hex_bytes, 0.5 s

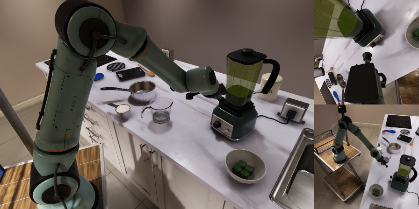R 231 448 646, 54 72 43, 18 41 -90, 40. Camera 711, -4 58 82, 100 7 0

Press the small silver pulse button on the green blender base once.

550A4EC848768FDB5B000
